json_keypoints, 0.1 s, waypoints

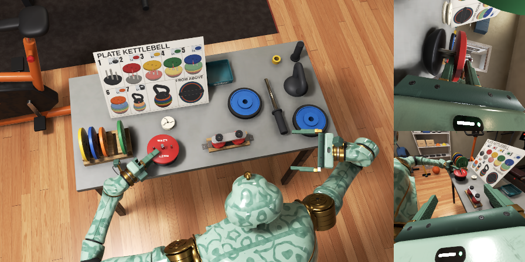R 344 -218 268, 43 85 -29, 90 -37 24, 110. L 550 222 73, 43 -90 -2, 1 -2 100, 25. Base. Camera 13 229 1462, 38 -12 -92, -31 -95 0
{"right": {"points": [292.1, -320.3, 303.3, 285.9, -193.7, 252.7, 402.4, -242.4, 283.7]}, "left": {"points": [498.8, 330.5, 75.6, 550.2, 221.5, 95.5, 549.8, 222.4, 50.3]}, "base": [0.0, 0.0, 0.000]}

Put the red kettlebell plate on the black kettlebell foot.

{"right": {"points": [290.8, -321.0, 303.5, 284.7, -194.3, 253.0, 401.1, -243.0, 284.2]}, "left": {"points": [499.3, 327.4, 90.5, 551.4, 216.9, 97.6, 548.6, 223.1, 49.8]}, "base": [0.1, 0.0, 0.000]}
